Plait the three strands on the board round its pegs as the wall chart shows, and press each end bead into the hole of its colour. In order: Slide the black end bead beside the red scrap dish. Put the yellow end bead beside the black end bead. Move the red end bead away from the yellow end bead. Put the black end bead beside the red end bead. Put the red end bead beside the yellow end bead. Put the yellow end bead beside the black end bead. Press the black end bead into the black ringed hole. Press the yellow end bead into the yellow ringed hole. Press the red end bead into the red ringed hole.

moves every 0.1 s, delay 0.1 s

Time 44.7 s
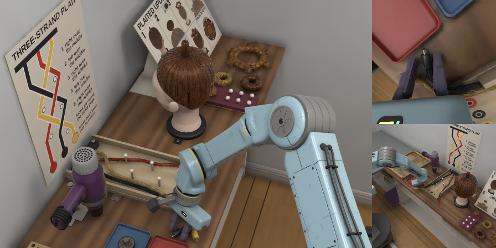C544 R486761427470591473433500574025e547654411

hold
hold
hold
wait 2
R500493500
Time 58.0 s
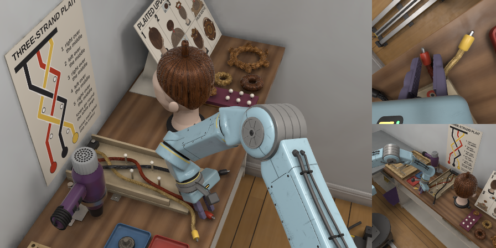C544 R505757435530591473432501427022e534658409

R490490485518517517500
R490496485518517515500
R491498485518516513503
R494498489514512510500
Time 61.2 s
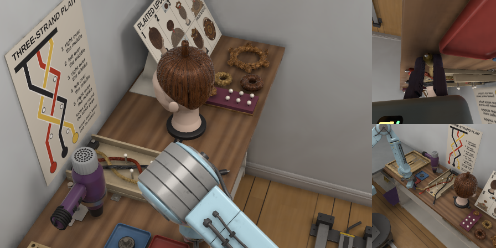C544 R497761422491592539403500477015e492642366

hold
hold
R500500500500500500490
hold
hold
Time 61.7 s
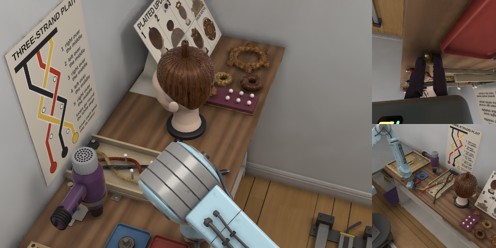C544 R497761422491592539403500477014e492642367

R500493500
R499484500
R495476502499498501500
R491472505499496502500
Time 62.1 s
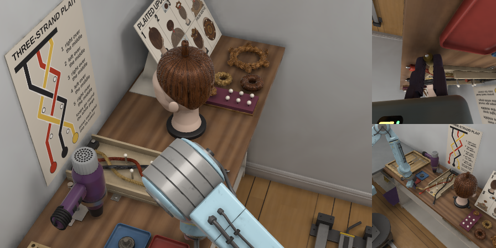C544 R497758422491592539403500477014e494638366

R488470507499495502500
R486470507499494502500
R486471508499494502500
R487471510500494501500
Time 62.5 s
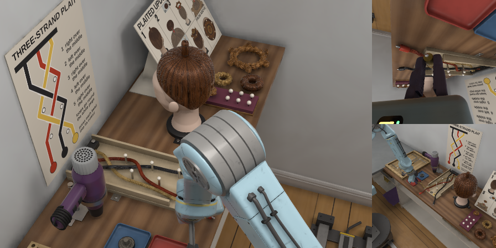C544 R492745425486592537405497470014e510626369

R488470512501493501500
R489470514501492500500
R489466518501490499500
R488460524503488498500e534495511
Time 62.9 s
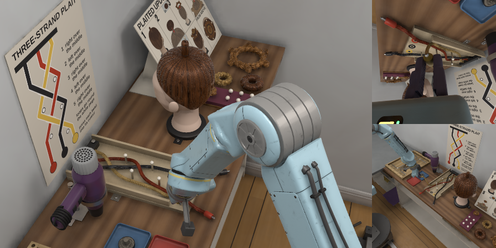C544 R487731430482591536408497460014e529620375

R488458527504487498500e525497507
R487458528504486497500
R493466535505483495500
R499475543506479492500
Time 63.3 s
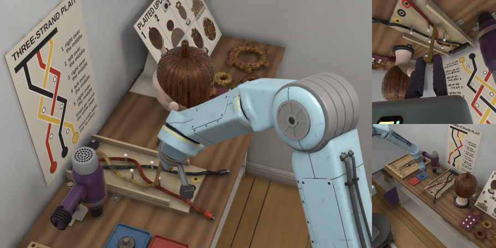C544 R482713441478590537418503444014e542618380

R507490547507477490500
R513504548509477489500
R520517543508477490500
R526528535506479492500
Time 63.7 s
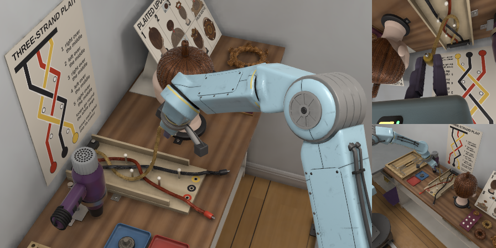C544 R485707461479590539442521421014e548626390

R530535524503482493500
R531540515501484494500e525525523
R531542508498487497500
R531542502495491500500
